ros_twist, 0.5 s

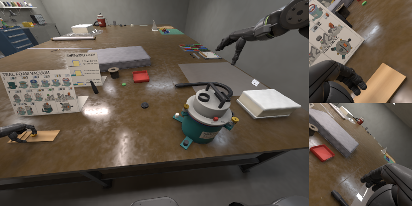R 546 -346 423, 25 6 -97, 94 20 26, 81, tips 13 -10 103, 18 89 104, 3 90 105, -11 90 102, -24 88 86. L 474 619 72, 1 0 -100, -97 26 -1, 36, tips 13 -15 105, 20 -63 105, 5 -64 105, -8 -34 56, -18 -33 50. Base. Head -6 43. Camera 134 -9 569, 73 -7 -68, -10 -99 0

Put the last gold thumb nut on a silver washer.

right_twist: {linear: {x: 0.009, y: 0.011, z: -0.001}, angular: {x: -0.01, y: 0.01, z: 0.00}}
right_gripper: {position: 0.081}
right_thumb: {thumb_x: 0.000, thumb_y: 0.000, thumb_z: 0.000}
right_index: {index_x: 0.000, index_y: 0.000, index_z: 0.000}
right_middle: {middle_x: 0.000, middle_y: 0.000, middle_z: 0.000}
right_ring: {ring_x: 0.000, ring_y: 0.000, ring_z: 0.000}
right_little: {little_x: 0.000, little_y: 0.000, little_z: 0.000}
left_twist: {linear: {x: 0.007, y: 0.009, z: -0.009}, angular: {x: -0.01, y: 0.01, z: 0.00}}
left_gripper: {position: 0.036}
left_thumb: {thumb_x: 0.000, thumb_y: 0.000, thumb_z: 0.000}
left_index: {index_x: 0.000, index_y: 0.000, index_z: 0.000}
left_middle: {middle_x: 0.000, middle_y: 0.000, middle_z: 0.000}
left_ring: {ring_x: 0.000, ring_y: 0.000, ring_z: 0.000}
left_little: {little_x: 0.000, little_y: 0.000, little_z: 0.000}
cmd_vel: {linear: {x: 0.097, y: 0.098}, angular: {z: -0.008}}
head: {pan: 0.00, tilt: 0.00}
